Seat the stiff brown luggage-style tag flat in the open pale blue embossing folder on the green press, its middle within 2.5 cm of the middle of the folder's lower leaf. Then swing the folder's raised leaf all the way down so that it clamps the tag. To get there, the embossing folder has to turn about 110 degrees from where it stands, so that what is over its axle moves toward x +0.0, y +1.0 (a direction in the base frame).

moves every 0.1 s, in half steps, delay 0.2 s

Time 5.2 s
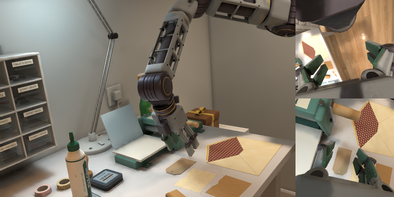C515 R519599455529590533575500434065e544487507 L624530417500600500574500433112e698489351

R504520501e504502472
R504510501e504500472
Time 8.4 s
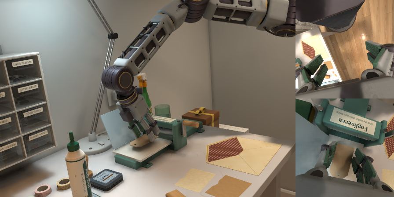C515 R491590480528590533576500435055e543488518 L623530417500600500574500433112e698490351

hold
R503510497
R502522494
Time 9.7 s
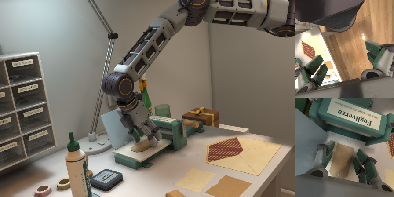C515 R491595479529590533576500435066e542491515 L624530417500600500574500433112e698490351

R502448501499500504496
R502434501498498514500
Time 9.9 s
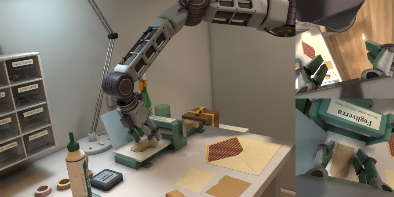C515 R491593479529590533576500435066e543490516 L623530417500600500574500433112e698490351

R497430501497496524495
R489426501496494528500
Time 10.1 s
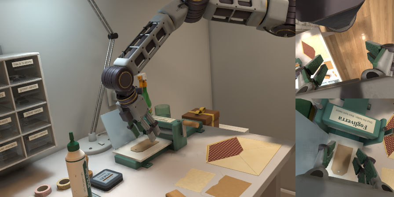C515 R491587479524591532576503435062e544485520 L623530417500600500574500433112e698490351

R478424504497494530496
R462432507497496530500
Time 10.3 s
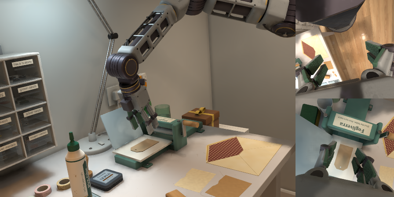C515 R488577480510595531577512437055e547479526 L624530417500600500574500433112e698490351

R450442512495496530497
R438460516497496530500
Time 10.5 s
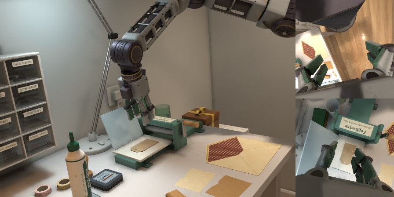C515 R485571480501595530576519438053e549474530 L624530417500600500574500433112e698490351

R431476519497496530500
R436492518497496530500
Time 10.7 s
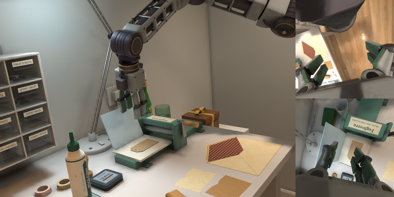C515 R478567482489595528574526439050e550473532 L624530417500600500574500433112e698490351

R450500514497494529500
R475500507498496518500
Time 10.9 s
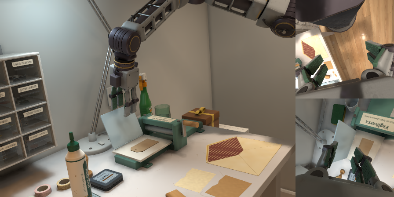C515 R470566484478594527572534439050e551472534 L623530417500600500574500433112e698490351

hold
hold
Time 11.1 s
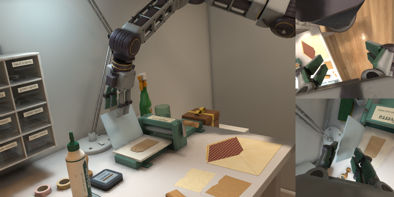C515 R466566485471592526570539440050e551472534 L623530417500600500574500433112e698490351

R504498501
R502498501
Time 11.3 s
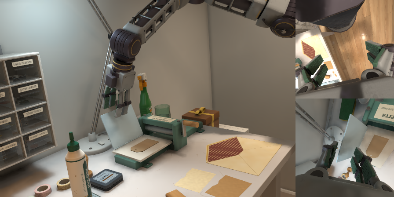C515 R466566485471592526570539440050e551472534 L624530417500600500574500433112e698490351

hold
R498506506
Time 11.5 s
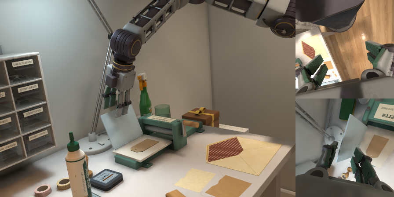C515 R466567485470592526570539440050e551472534 L624530417500600500574500433112e698490351

R491528514
R495532511500500500492
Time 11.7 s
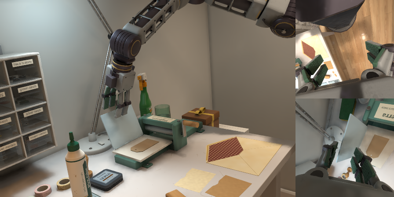C515 R466567485470592526570539440050e551473534 L624530417500600500574500433112e698490351

R508516496
R525494481499500502480
